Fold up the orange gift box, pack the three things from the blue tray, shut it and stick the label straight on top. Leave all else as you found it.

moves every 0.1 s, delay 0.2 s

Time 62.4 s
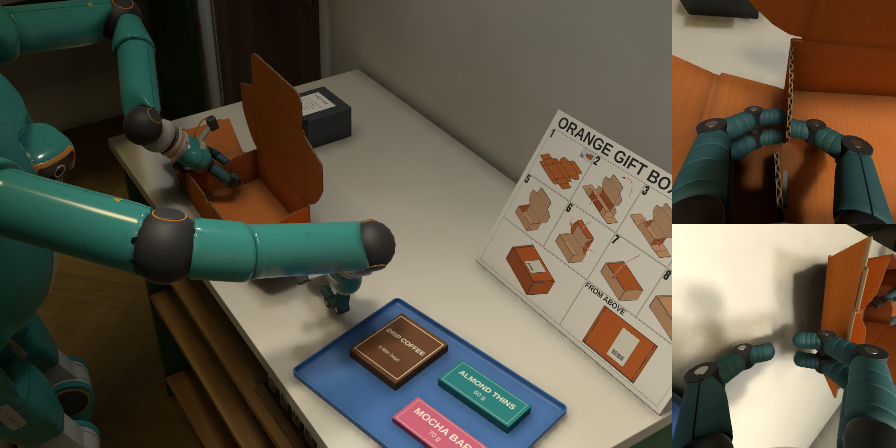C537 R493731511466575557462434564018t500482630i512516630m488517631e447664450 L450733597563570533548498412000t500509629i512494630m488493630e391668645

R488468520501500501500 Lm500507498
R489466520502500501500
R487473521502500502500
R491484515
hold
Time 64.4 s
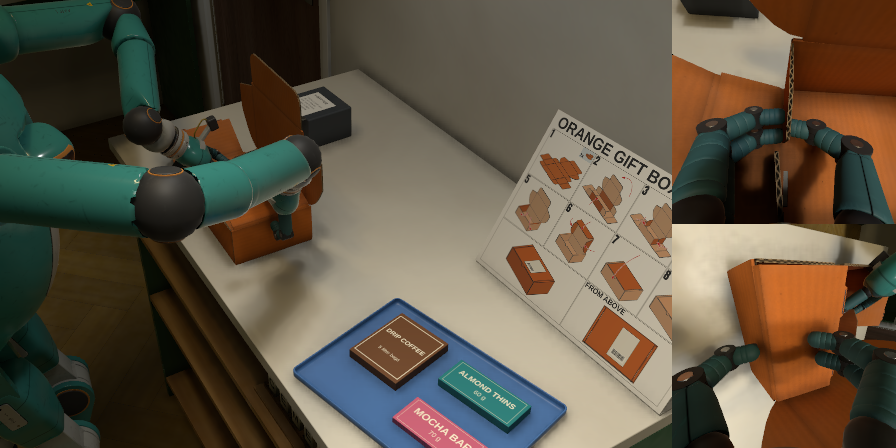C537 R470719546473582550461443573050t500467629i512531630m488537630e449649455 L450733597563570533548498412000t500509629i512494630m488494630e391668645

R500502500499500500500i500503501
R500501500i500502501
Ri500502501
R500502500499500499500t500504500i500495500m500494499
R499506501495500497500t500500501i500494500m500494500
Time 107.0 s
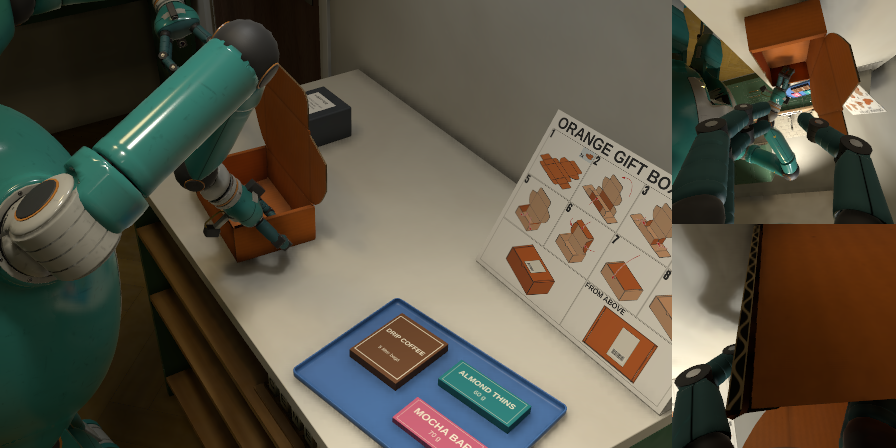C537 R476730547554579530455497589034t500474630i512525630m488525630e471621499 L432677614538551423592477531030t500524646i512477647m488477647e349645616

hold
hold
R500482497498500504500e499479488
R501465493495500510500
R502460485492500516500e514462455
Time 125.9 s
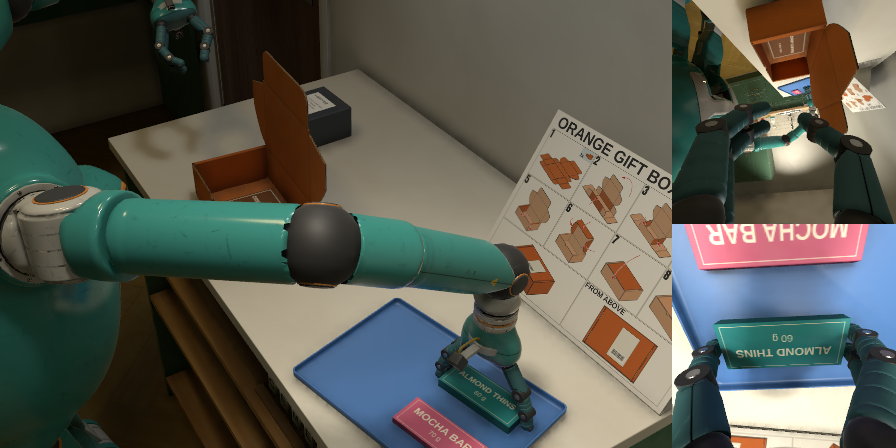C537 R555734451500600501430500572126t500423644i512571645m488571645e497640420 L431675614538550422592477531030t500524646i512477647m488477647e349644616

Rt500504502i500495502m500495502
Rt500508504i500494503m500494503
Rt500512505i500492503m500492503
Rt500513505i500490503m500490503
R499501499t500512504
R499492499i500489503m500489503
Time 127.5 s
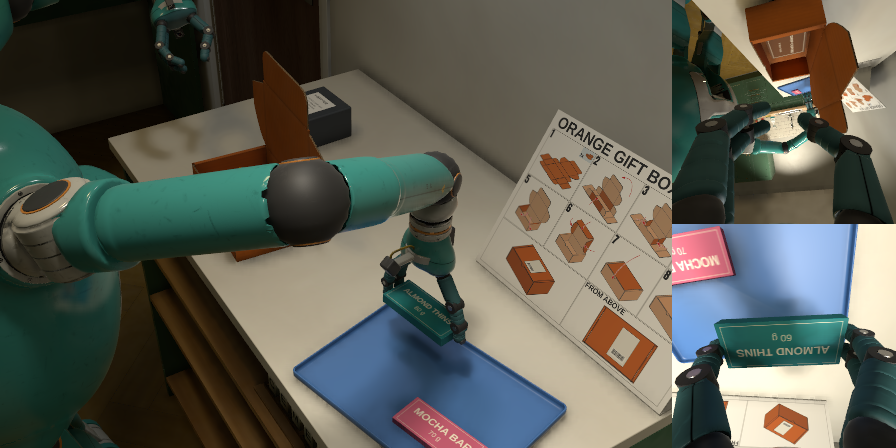C537 R530712480501600500438500579125t500426645i512568646m488568646e493624421 L431674614538550422592477531030t500524646i512477647m488477647e349644616

R451494536500506501500e501490520
R450494536500506501500e500488524
R450493536500505501500e499486529
R450494537500505501500e499488534
R452495538500506501500e498490538
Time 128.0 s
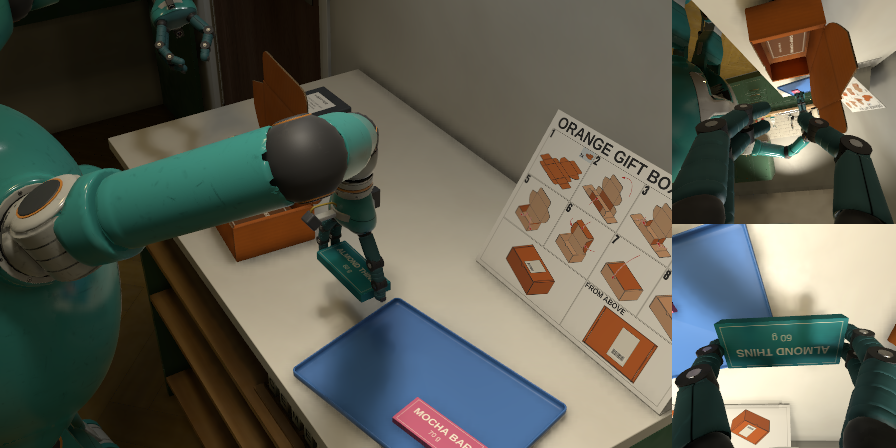C537 R503708500500600500447501585125t500426645i512568646m488568646e493617434 L431674614538550422592477530030t500524646i512477647m488477647e349644616

R459495541501505500500e496491542
R465498544500503500500e494493548
R472500548500502501500e493499551
R476499553e490502551
R478501553e488507551
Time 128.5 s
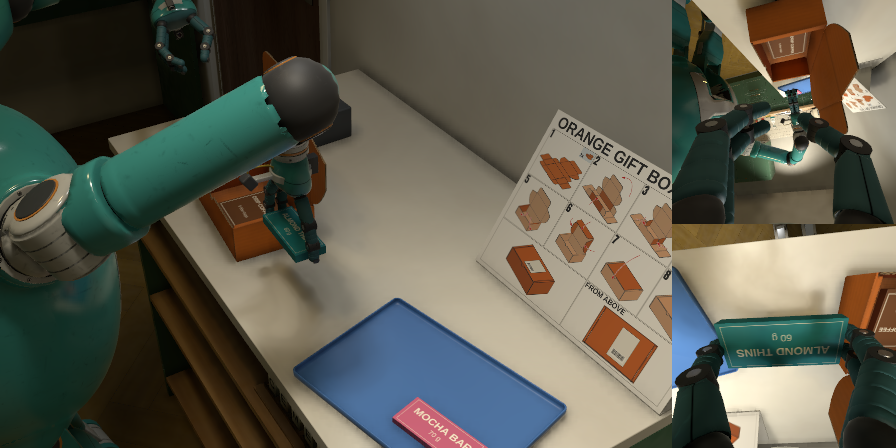C537 R481707523500600500453501588125t500426645i512568646m488568646e490613458 L431674614538550422592477530030t500524646i512477647m488477647e349644616

R479501553500501500500e485509549
R479502553e483511548
R479502553501501500500e480513546
R479501552501501500500e478515544
R480499549e475514540
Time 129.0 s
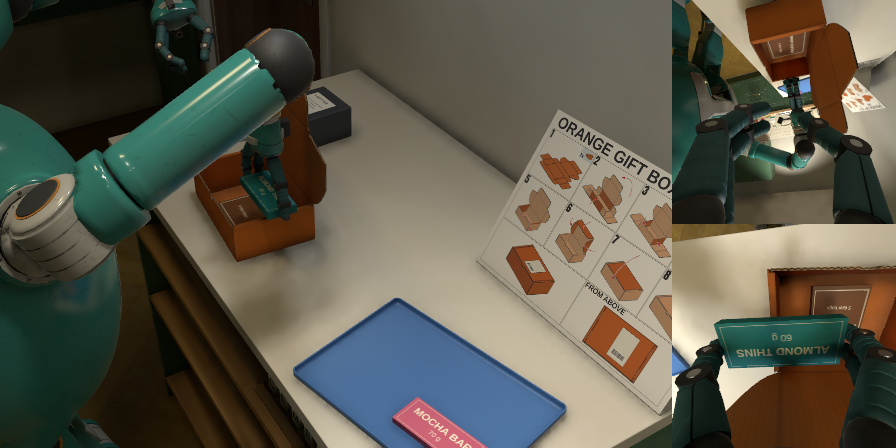C537 R469708552500600499455501589125t500426645i512568646m488568646e481619486 L431675614538550422593478531030t500524646i512477647m488477647e349644616

R484502536
R490500524
R495500511
hold
hold
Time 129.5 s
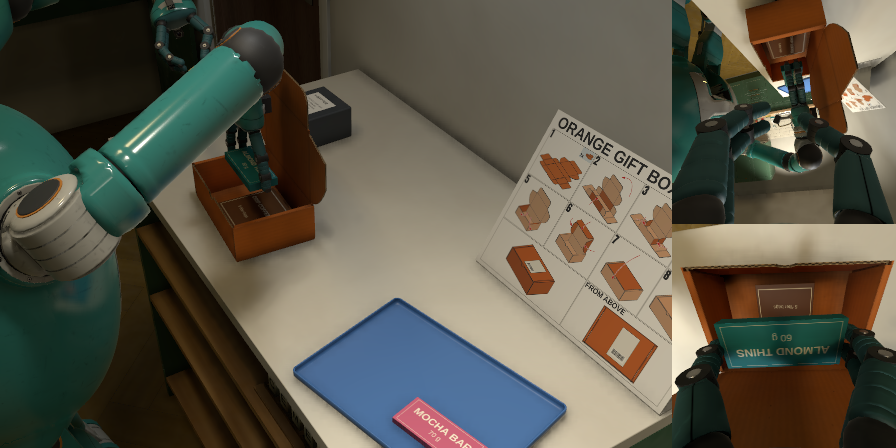C537 R461707570500600500455500589125t500426645i512568646m488568646e472625500 L431674614538550422592477531030t500524646i512477647m488477647e349644616

R501499500
hold
R500503501
R500515501
R499527502500501500500
R499531502
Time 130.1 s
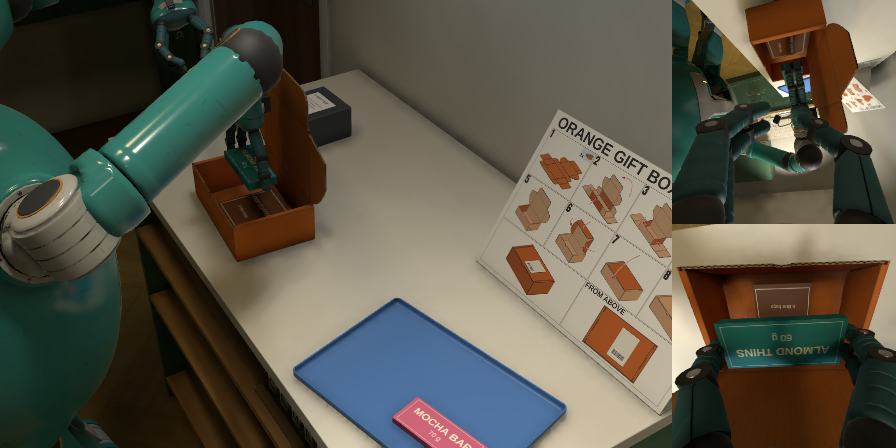C537 R462708570500600500455500589125t500426645i512568646m488568646e472626501 L431674614538550422592477531030t500524646i512477647m488477647e349644616

R499531501e498515507
R500531499
R500529499
R500522500
R500512500
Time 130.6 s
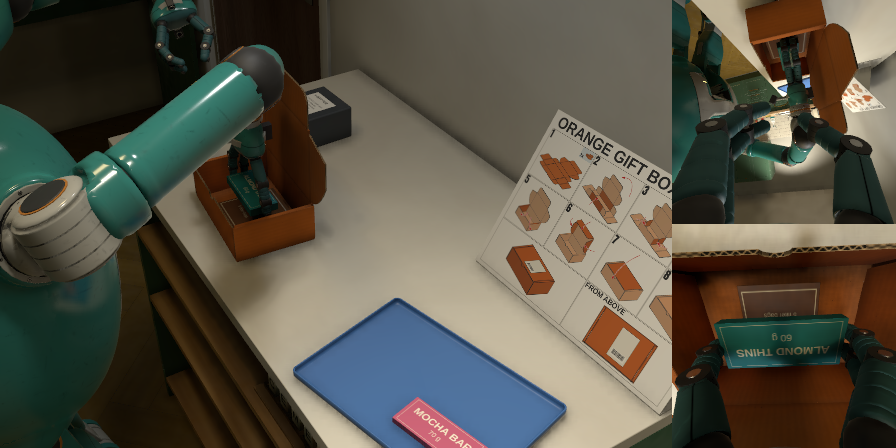C537 R461725571500600500456500590125t500426645i512568646m488568646e472636504 L431674614538550422592477531030t500524646i512477647m488477647e349644616

R500505500
hold
hold
hold
R500502499t500508503i500493502m500494502
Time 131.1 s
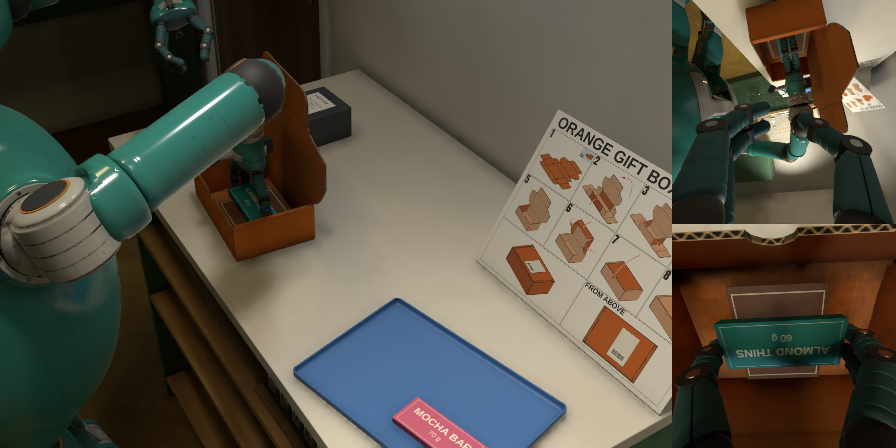C537 R461729571500600500456500590125t500426645i512568646m488568646e472638505 L431674614538550422592477531030t500524646i512477647m488477647e349644616

R500501499t500502501i500498501m500498501
R500498500t500499500i500501500m500501500
R500492500t500498500i500502500m500502500
R500474500t500497499i500503500m500503500e499482496
R501457498t500497499i500505500m500505500e499472492
R504456491i500507498m500506498e504470485
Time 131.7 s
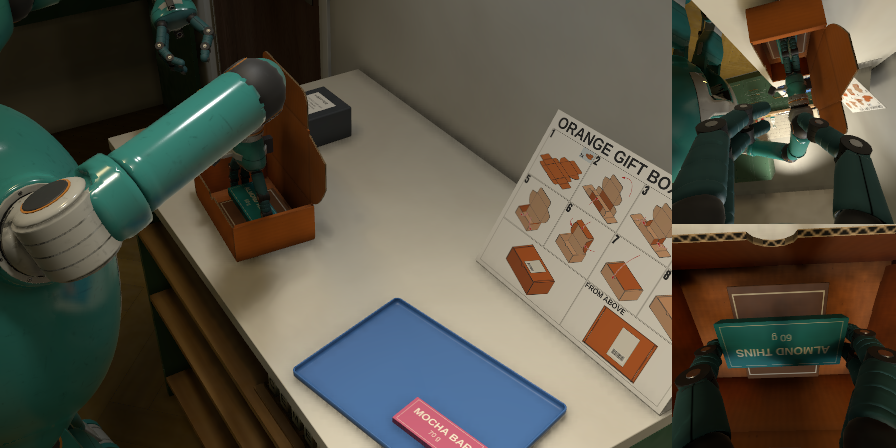C537 R461727571500600500456500590126t500423645i512571646m488571646e472635504 L431675614538550422592477531030t500524646i512477647m488477647e349644616

R508465480i500504499
R516480461499499500500i500502499
R523490445500498500500t500501500m500501500e527476453
R525495437e527479446
R525496436499499500500e524483444
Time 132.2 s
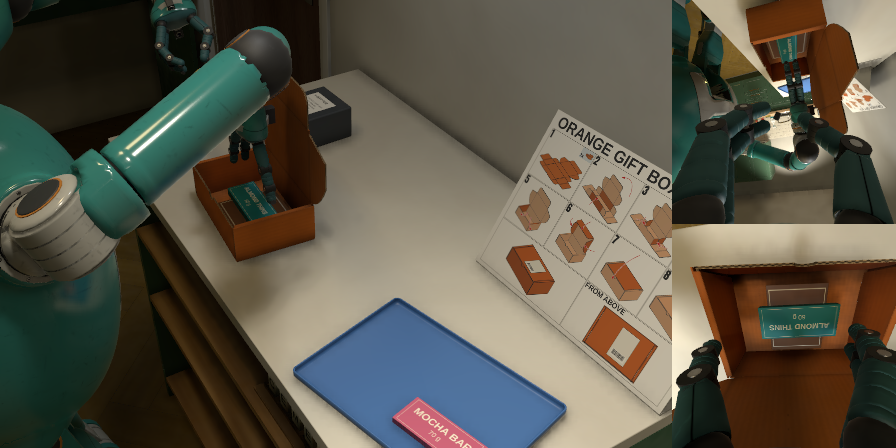C537 R467709558500600500455500589126t500420643i512577645m488577644e480620488 L431675614538550422592477531030t500524646i512477647m488477647e349644616

R525497437499498500500e520488443
R526497438e516491440
R527496439499498501500e512494438
R528499438499497501500e509501438
R532501440499496500500e505505438
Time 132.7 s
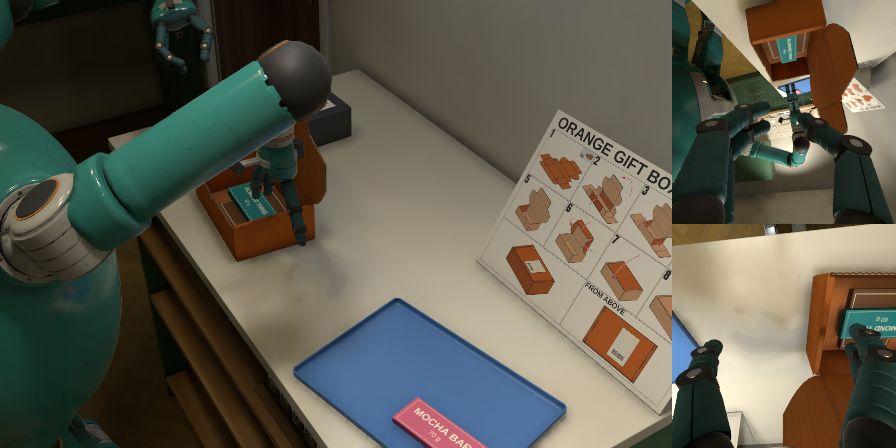C537 R481707524500600501452499588126t500422644i512577645m488577645e491613455 L431674614538550422592477531030t500524646i512477647m488477647e349644616

R536501443500496499500e500508441
R537504444500495500500e497512443
R538506445499494500500
R539504445499494500500e492521448
R540504445500495499500e488520450
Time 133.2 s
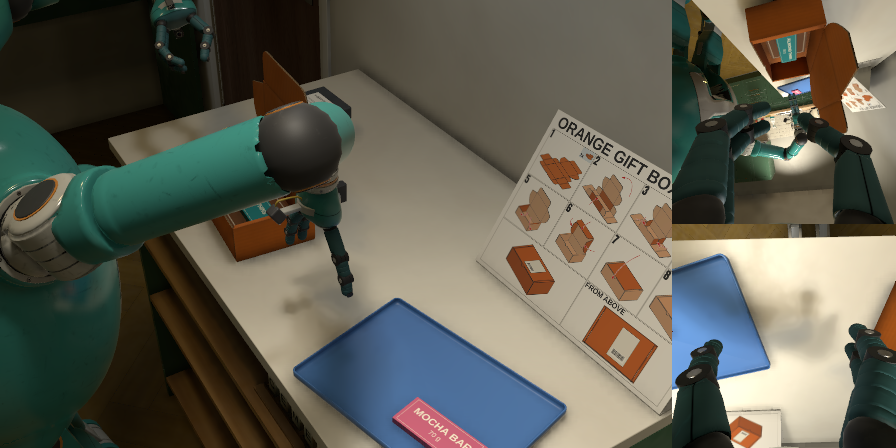C537 R499708491500600501445499584126t500422644i512577645m488577645e491618421 L431675614538550422593477531030t500524646i512477647m488477647e349644616

R539504444500495499500e486515459
R539504445499494499500e485511467
R539505445499494500500e487510473
R538505446499494500500e489511478
R534505451500495499500
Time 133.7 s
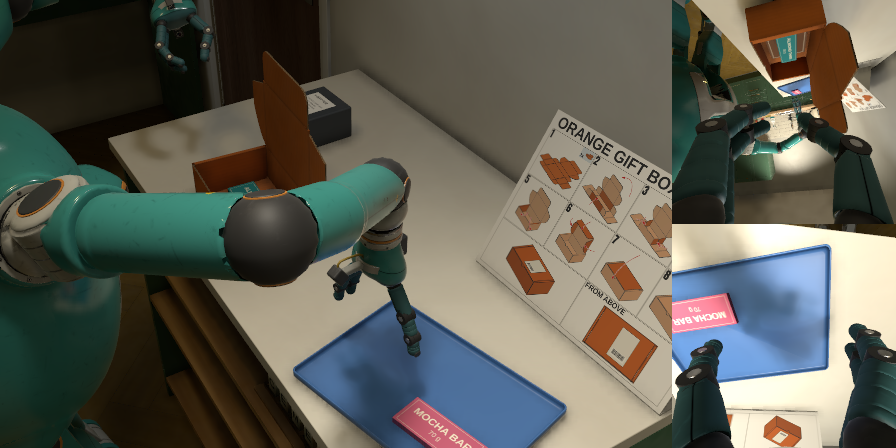C537 R521711461500600500437500577126t500422644i512577645m488577645e483627400 L431675614538550422592477531030t500524646i512477647m488477647e349644616

R529508457500496499500
R523508465499497499500
R517508472499498500500
R509506484
hold
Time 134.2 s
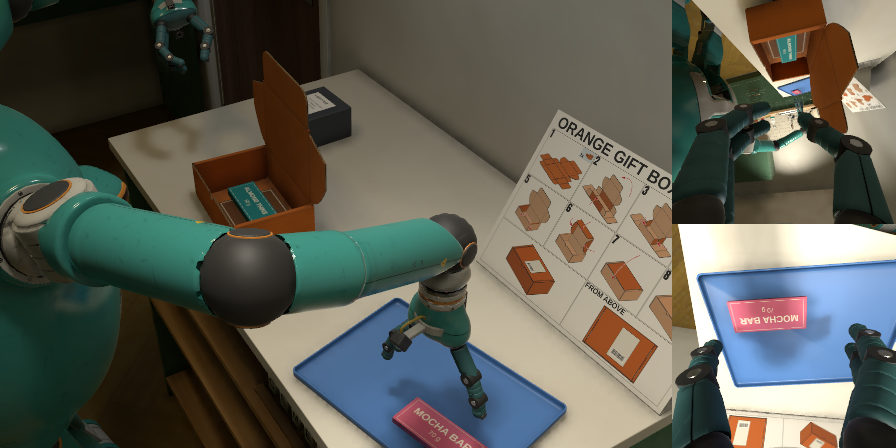C537 R536714437500600500431500572126t500422643i512577645m488577645e481630394 L431674614538550422592477531030t500524646i512477647m488477647e349644616

R500500500
hold
R500502500m500501500
R498512499
R496523498
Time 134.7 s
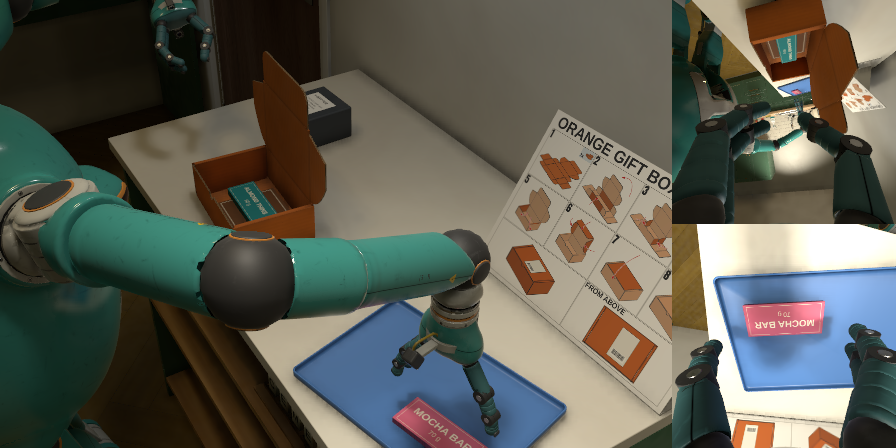C537 R538715434500600500431500572126t500422643i512577645m488577645e481631394 L431674614538550422592477531030t500524646i512477647m488477647e349644616

R496527498t500499500
R497526498
R499524499
R500523500
R500518500
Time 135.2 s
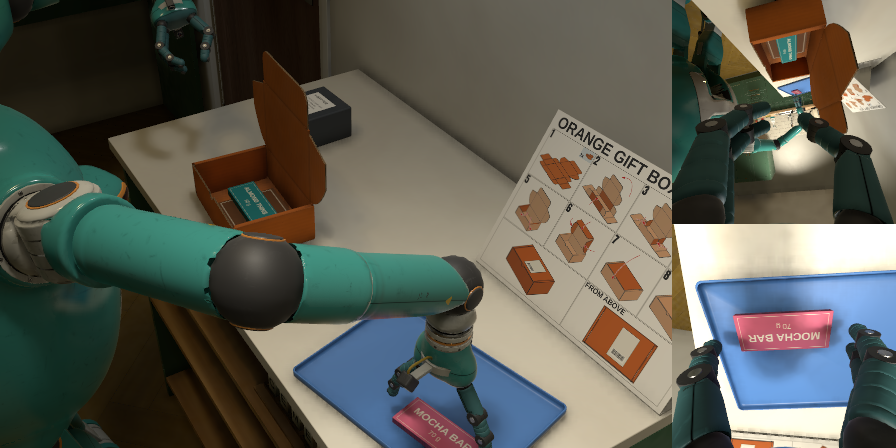C537 R536727433500600500431500572126t500421643i512577645m488578645e483633397 L431675614538550422592477531030t500524646i512477647m488477647e349644616

R500511500
R500505500
hold
Rt500501500m500499500
hold
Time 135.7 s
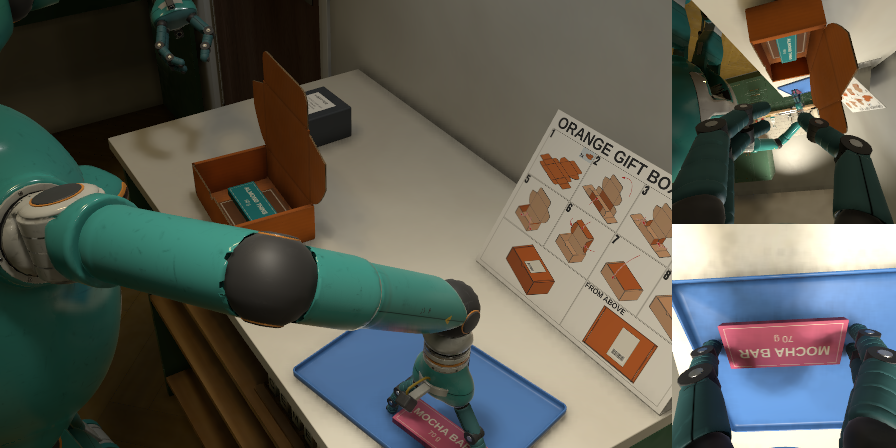C537 R537734433500600500431500572126t500420643i512578645m488579645e485634399 L431674614538550422592477531030t500524646i512477647m488477647e349644616

Rt500507502i500496502m500493502
hold
Rm500495502
Ri500495502m500496502
Ri500495501m500492501
Rt500504501
Rt500508501i500495501
Ri500493501m500492501
R499502499500501500500t500502501i500493501m500497501
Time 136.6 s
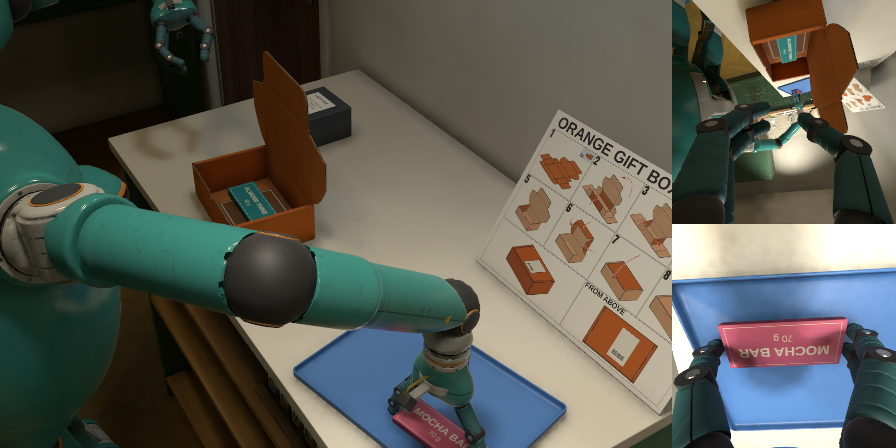C537 R537734433500600500431500572126t500425644i512573646m488571645e485634399 L431675614538550422592477531030t500524646i512477647m488477647e349644616

Ri500493501
R500501499500500500500t500504502i500497501m500496501
Rt500509503i500496502m500493502
R500502499t500513504i500493503m500490503
Rt500514504i500491503m500489503
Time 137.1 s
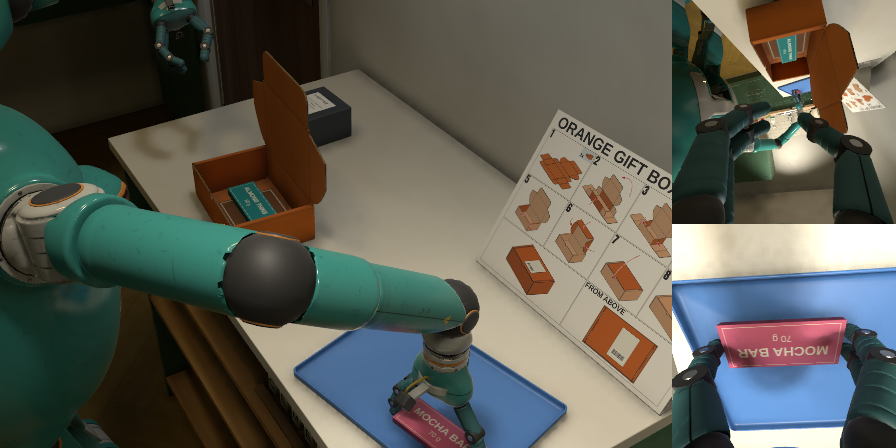C537 R537734433500600500431500572126t500426644i512571646m488570645e485634398 L431675614538550422592477531030t500524646i512477647m488477647e349644616

R499500500t500513504
R499491500
R498480503
R491473518500502500500
R481473535500503500500
R477474543500503500500
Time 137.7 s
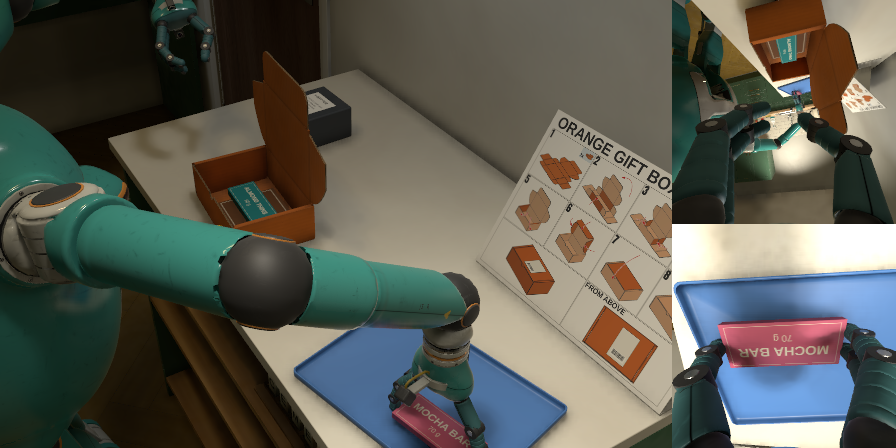C537 R536728434500600500431500573126t500427645i512570646m488570646e483632396 L431674614538550422592477530030t500524646i512477647m488477647e349644616

R476475545500503500500
R474476546500504500500
R472479547500504501500
R469485548500505501500
R466491549500505501500e513490527
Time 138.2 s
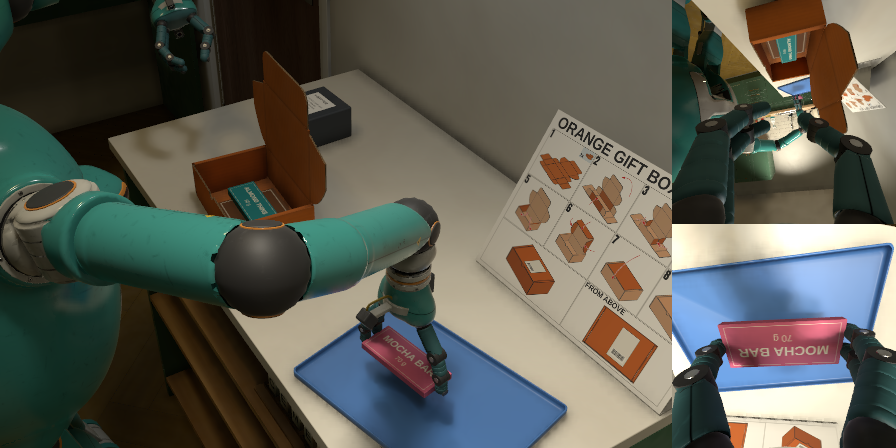C537 R523714458501600500436500577126t500427645i512570646m488570646e485629401 L431674614538550422592477530030t500524646i512477647m488477647e349644616

R464494550500505500500e514489534
R464494551500506500500e514489538
R464494550500506501500e513491542
R464494550500506501500e511491545
R465493550501506500500e508491548
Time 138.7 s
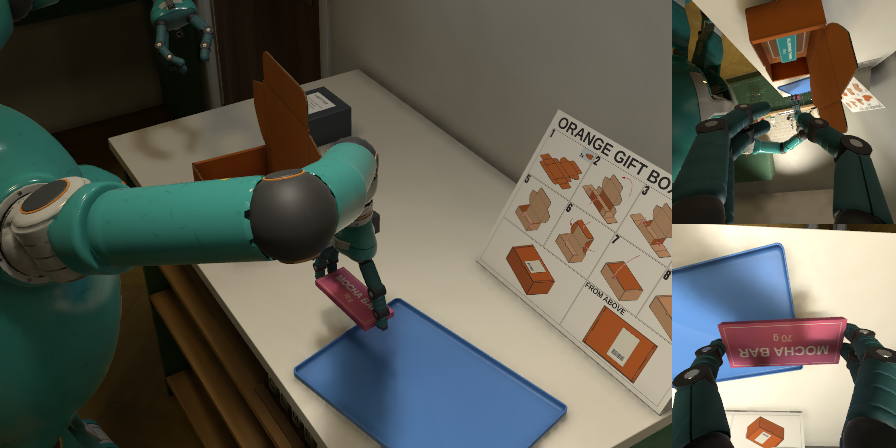C537 R506710483501600500443501582126t500427645i512570646m488570646e491625415 L431674614538550422592477530030t500524646i512477647m488477647e349644616

R466495550500505501500e506492551
R468495551500504501500e502494553
R472496552501503500500e498496554
R475499552501502500500e495498554
R477502552e493503555
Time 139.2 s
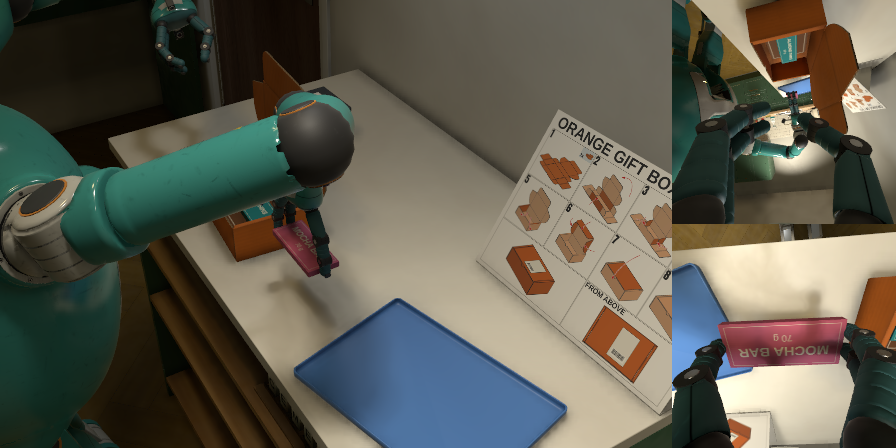C537 R485706514500600499452501588126t500427645i512570646m488570646e494620449 L431674614538550422592477530030t500524646i512477647m488477647e349644616

R478501554500501500500e489505553
R479500553e485506551
R478501553501501500500e483508550
R479502553e480511548
R480501553501501500500e477512546
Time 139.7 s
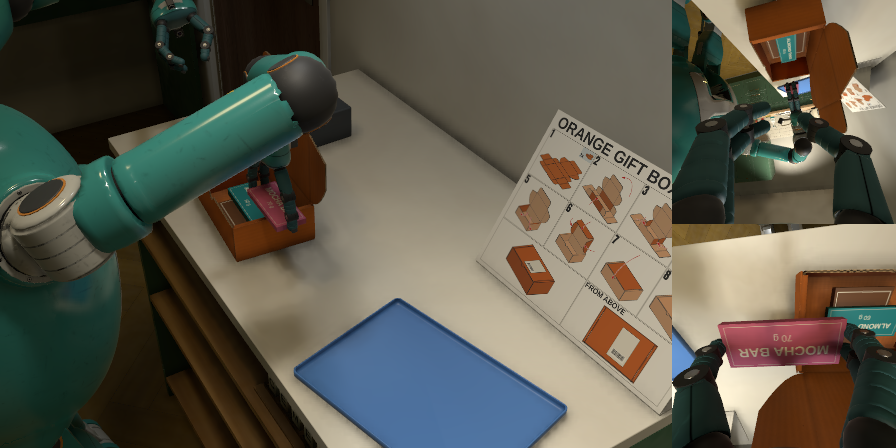C537 R473707543500600499454501589126t500427645i512570646m488570646e487623478 L431674614538550422592477531030t500524646i512477647m488477647e349644616

R480499549e474512542
R483502538e478512533
R489499526
R495500513t500511503m500488503
hold
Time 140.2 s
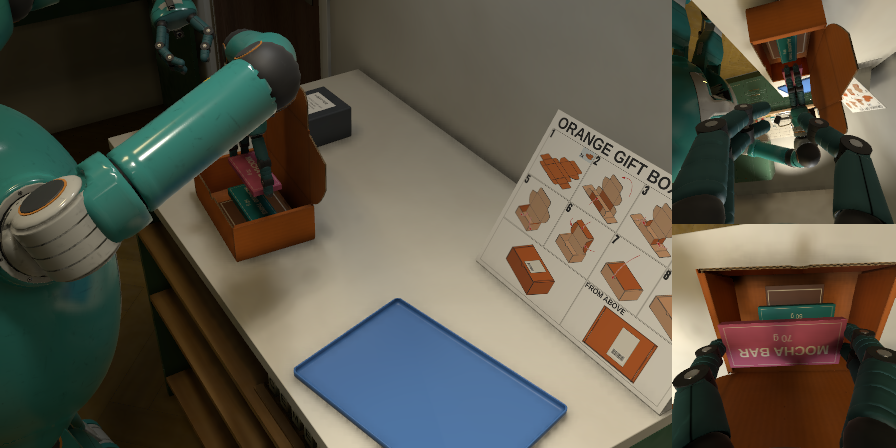C537 R462707568500600500455500589126t500427645i512570646m488570646e475629499 L431674614538550422592477531030t500524646i512477647m488477647e349644616

hold
hold
hold
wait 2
R501499500
hold
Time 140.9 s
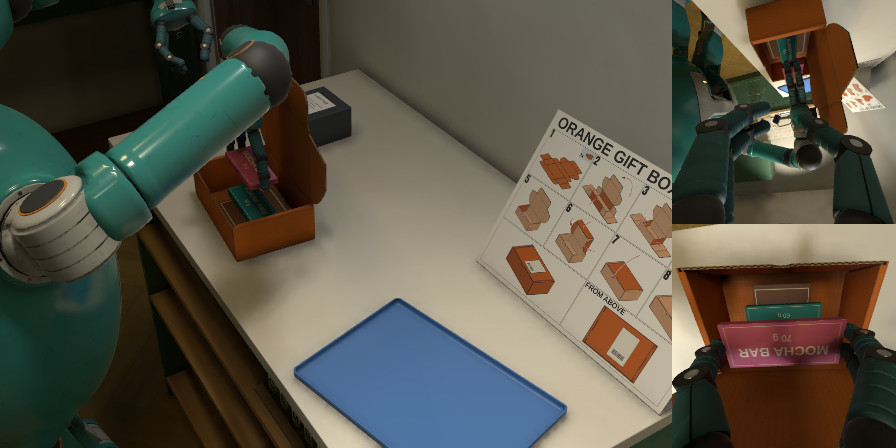C537 R462707570500600500455500589126t500427645i512570646m488569646e475629499 L431674614538550422592477531030t500524646i512477647m488477647e349644616

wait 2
R500510500
R500521501
R500526501
R500524500
R500525499
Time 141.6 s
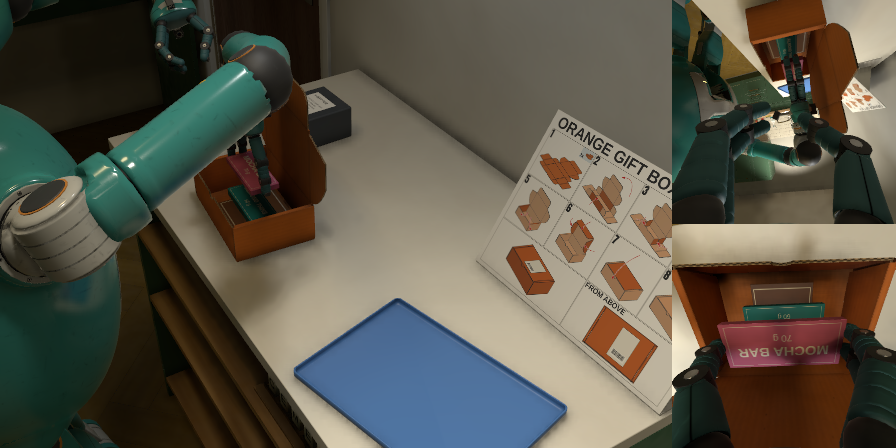C537 R462713570500600500455500589126t500427645i512570646m488569646e475633500 L431675614538550422592477531030t500524646i512477647m488477647e349644616

R499524500e498511504
R499518500
R500511500
R501506500
R500502500
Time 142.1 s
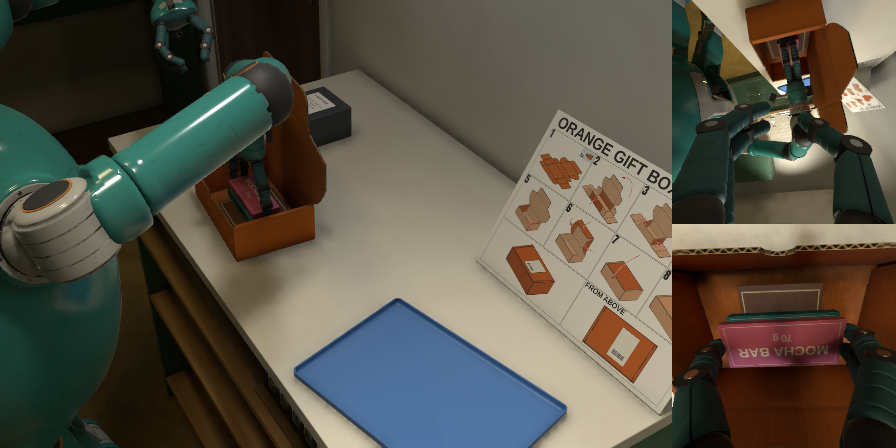C537 R462725570500600500455500589126t500427645i512570646m488569646e475639502 L431674614538550422592477531030t500524646i512477647m488477647e349644616

hold
hold
R500500500t500508503i500494502m500491503
R500498500t500503501i500498501m500497501
R500495500t500499500i500501500m500501500
R500490500t500498500i500502500m500502500
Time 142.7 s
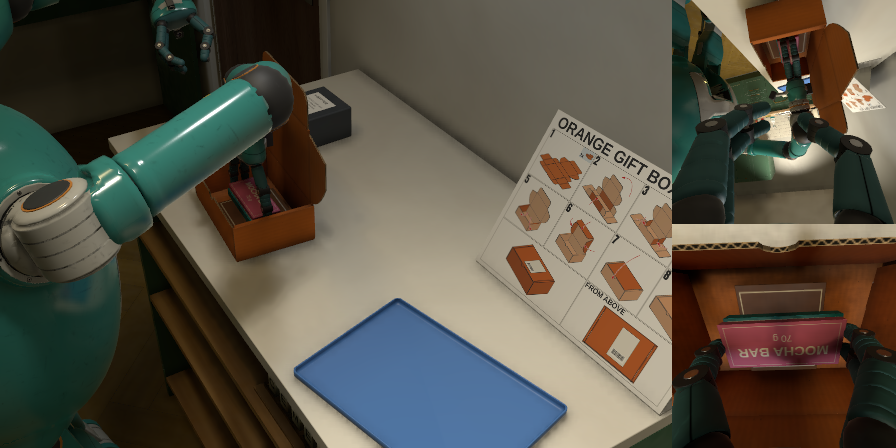C537 R462725570500600500455500589126t500426645i512570647m488569646e475639502 L431675614538550422592477531030t500524646i512477647m488477647e349644616

R501473500t500497500i500503500m500503500
R502459497t500496499i500504499m500504500
R505461481501499501500t500498499i500504499m500505499e512469477
R509471462503498502500
R514478448505497502500t500501501m500501500
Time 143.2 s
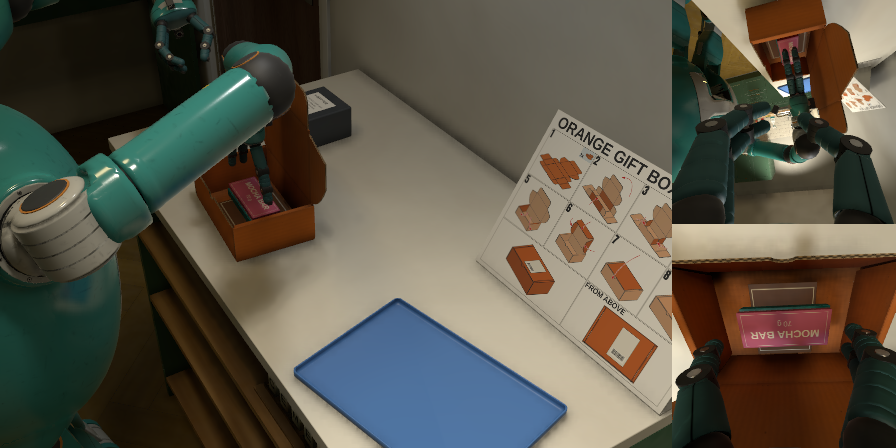C537 R462712569500600501455499589126t500422644i512574646m488574646e476633500 L431674614538550422592477531030t500524646i512477647m488477647e349644616

R516480443505495502500t500501501
R518482444505493502500e524484435
R519482449505490502500e517487436
R521481452505488502500
R523481453505488501500
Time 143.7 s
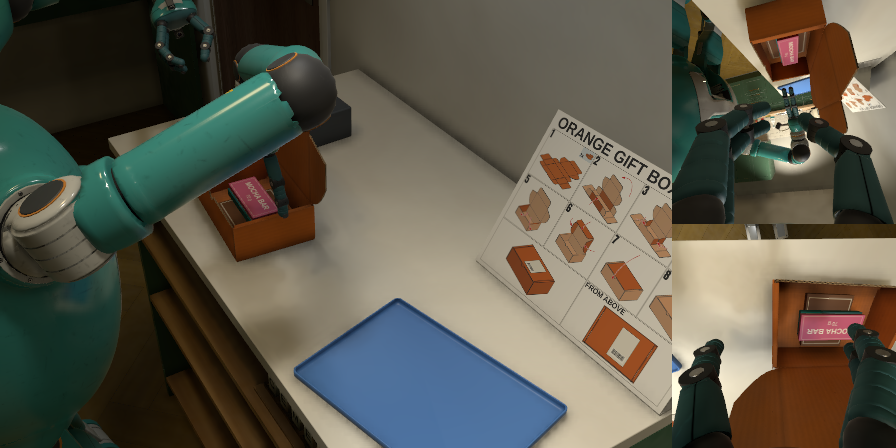C537 R472700538496599511445488583126t500423644i512576645m488576645e492619463 L431674614538550422592477531030t500524646i512477647m488477647e349644616

R524481454505488501500
R523481458505488501500
R514488473503492500500
Re497497490
hold
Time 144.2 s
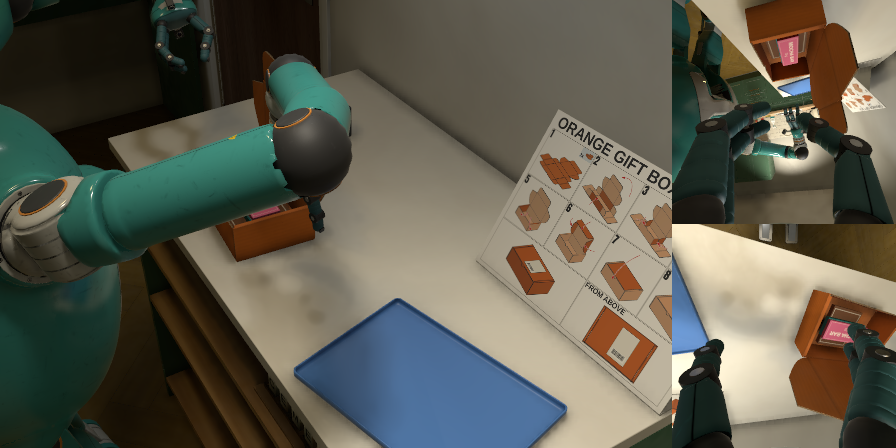C537 R483690516491598520430480568126t500423645i512576645m488576645e494620432 L431674614538550422592477531030t500524646i512477647m488477647e349644616

R500500502
hold
hold
B499501499
B498506495
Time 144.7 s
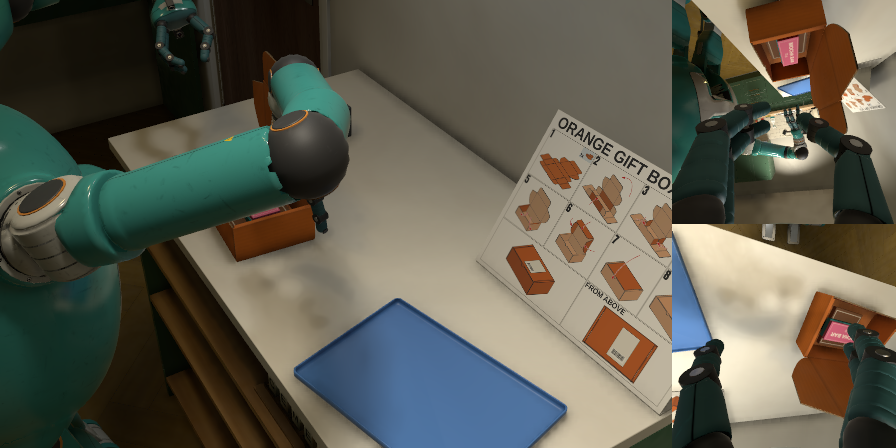C537 R483690516491598519429481568126t500423645i512576645m488576645e493619432 L431675614538550422592477531030t500524646i512477647m488477647e349644616

B496512490
B494518485
B492523480
B490528476
B489532473
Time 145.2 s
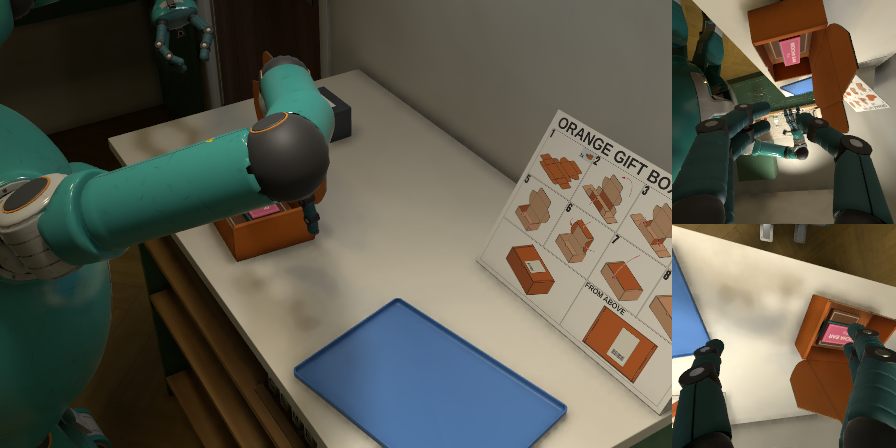C537 R477690516492598519432481571126t500423645i512576645m488576645e484619431 L430674616534550421594477526030t500524646i512477647m488477647e348644621

B488534472
B488535471
B488535470
B489533471
B490531473
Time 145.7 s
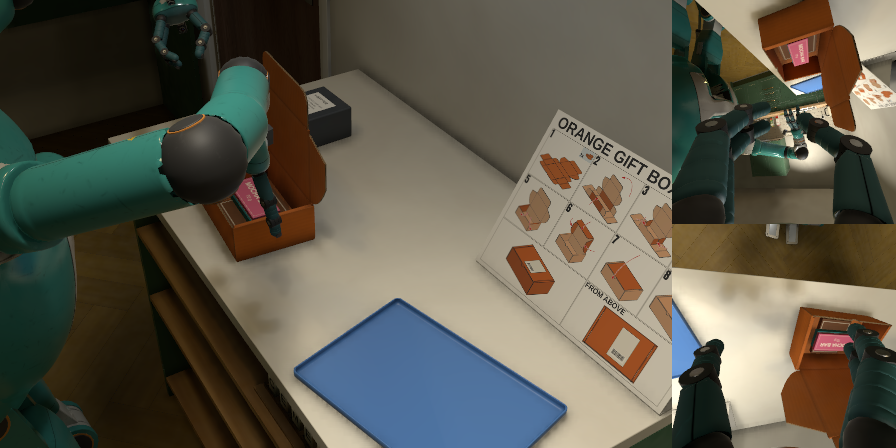C537 R464690516494598520440481578126t500423645i512576645m488576645e462619431 L428674620526550417596477516030t500524646i512477647m488477647e347644634

B490528476
B492524479
B494519484
B495513489
B497507494
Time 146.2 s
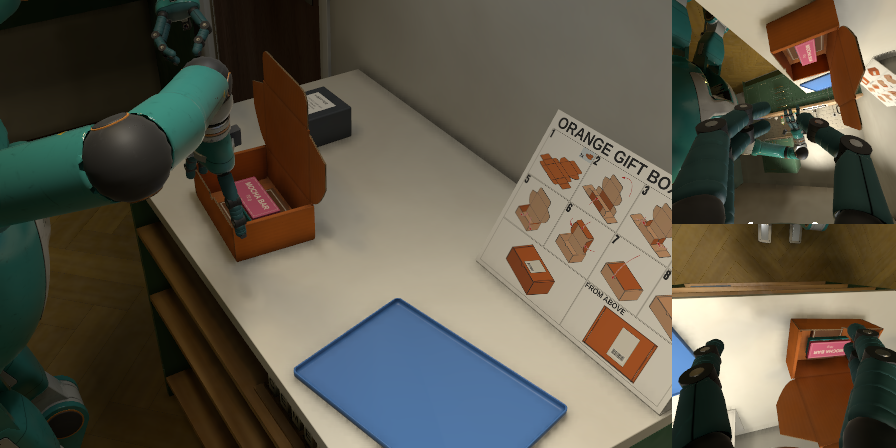C537 R453690516496598520447481583126t500423645i512576645m488576645e444619432 L426674624519550415597477508030t500524646i512477647m488477647e347644644

hold
hold
hold
hold
hold
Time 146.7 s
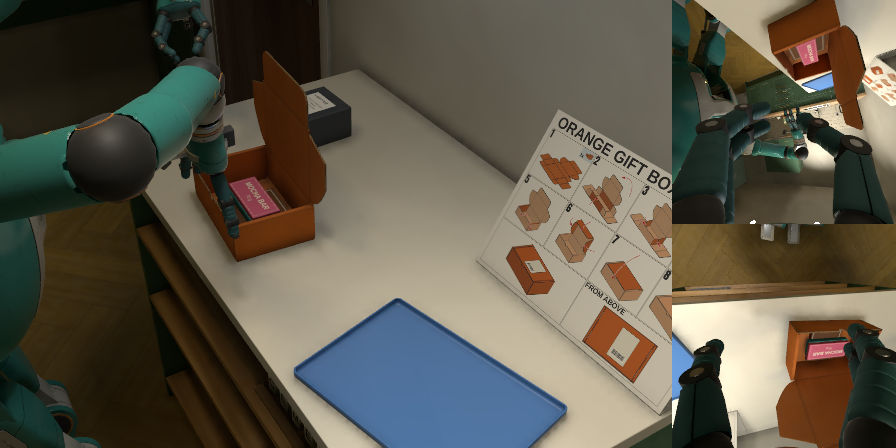C537 R452690516496598521448481583126t500423645i512576645m488576645e442619432 L427675624518550415597477507030t500524646i512477647m488477647e347644645

R517496504501491499500t500506501i500496501m500496501 L524496497490491501500
R536493507503482498500t500514501i500488501m500488501 L549493493481482502500
R544494509503478498500t500512501m500489501 L558494491478480503500
R544493509503478497500t500510500i500487500m500487500 L554493490480482503500
R542491509504478497500t500507500i500488500m500488500e509507519 L542494485486488504500
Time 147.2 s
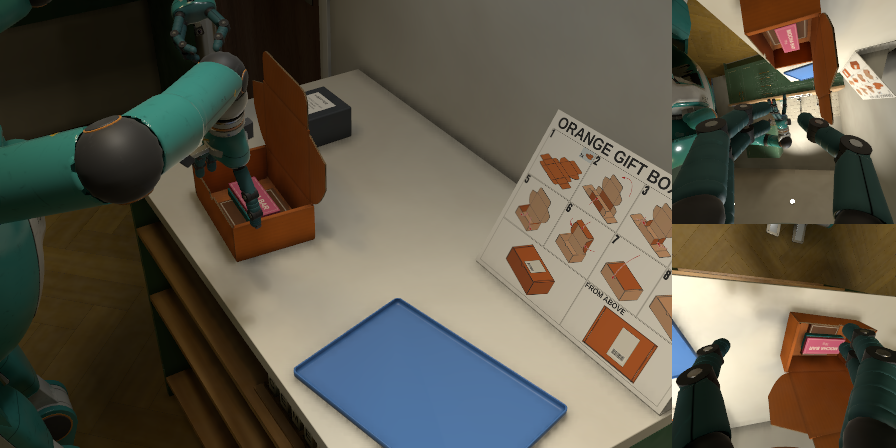C537 R464688519493597522431479570115t500434646i512566647m488566647e444622435 L443672622534532411594484530030t500524646i512477647m488477647e356650643

R541491509504477497500t500506500i500488500m500488500 L531496481492494505500
R542492509503478496500t500505499i500488500m500488500 L526498478495497505500
R540494508503480497500t500505499i500488500m500488500 L523500478497499506500
R524496505502487498500t500507500i500488500m500488500 L514500487
R508498502t500508500i500488500m500488500
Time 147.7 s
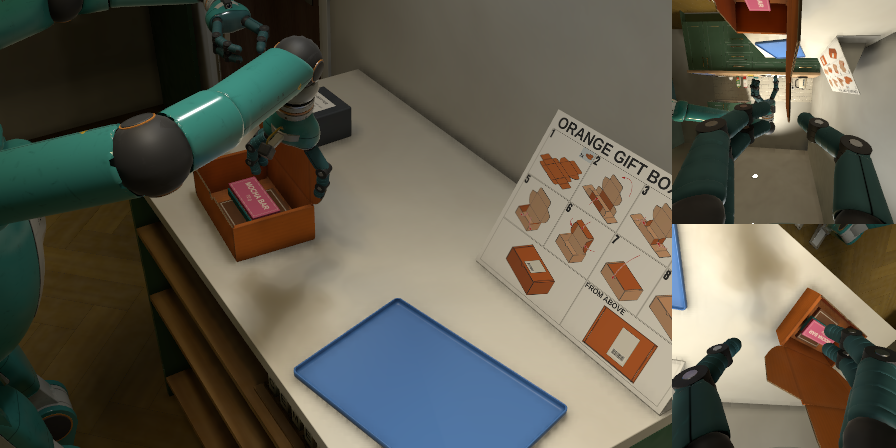C537 R486683524488596525409480535087t500444645i512548647m488548647e450628448 L461670612542521412590499543030t500524646i512477647m488477647e367654637

Rt500509500i500488500m500488500
Rt500509500i500488500m500488500
Rt500509500i500488500m500488500
Rt500509500i500489500m500489500
Rt500512500i500495500m500495500
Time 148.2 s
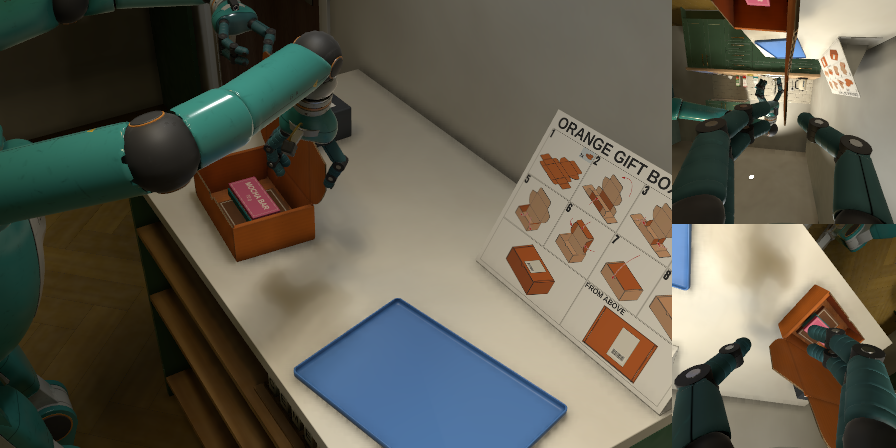C537 R488683524488596525407480531057t500457646i512530647m488530647e450629450 L462670611542521412590500543030t500524646i512477647m488477647e368654636

Rt500512500i500496500m500496500
Rt500512500
Rt500501500i500497500m500497500
Rt500504499i500495499m500495499
Rt500504500i500499500m500499500 L501500498t500494500i500505500m500505500
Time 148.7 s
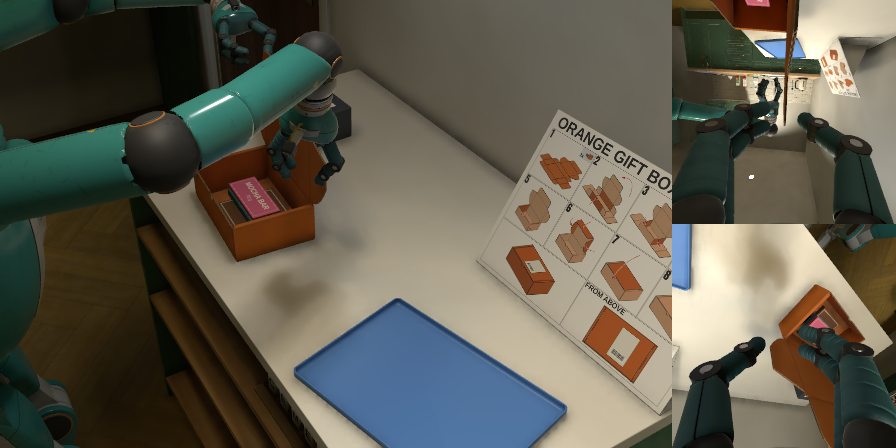C537 R488683524488596525407480531034t500472646i512523647m488523647e450629450 L462670611542521412590500543030t500524646i512477647m488477647e368654636

Rt500505499i500499499m500499499 L504500492
Rt500503500i500502500m500502500 L507500486t500494500i500506500m500505500
L508500483t500494500i500506500m500505500
L508500483t500494500i500506500m500505500
L508500485t500494500i500506500m500505500
